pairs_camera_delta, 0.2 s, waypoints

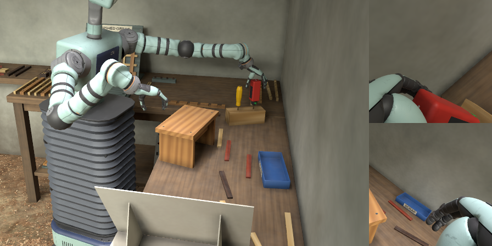R -107 -57 1486, 13 71 69, 99 -13 -5, 53, tips 13 7 105, 18 72 106, 4 72 105. L 358 -185 2133, -5 88 47, -100 -4 -4, 75, tips 13 4 105, 17 -83 106, 3 -83 105. Base. Camera 893, 2 -91 -41

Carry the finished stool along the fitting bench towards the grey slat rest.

R: position x=+0 y=+0 z=+0 grip=+1 thumb thumb_x=+0 thumb_y=+0 thumb_z=+0 middle middle_x=+0 middle_y=+1 middle_z=+0 | L: position x=+0 y=-20 z=-10 rotation rx=+0.5 ry=+0.2 rz=-0.5 thumb thumb_x=+0 thumb_y=+0 thumb_z=+0 index index_x=+0 index_y=+0 index_z=+0 middle middle_x=+0 middle_y=+0 middle_z=+0 | base forward=+0 left=+0 turn_left=+0.0
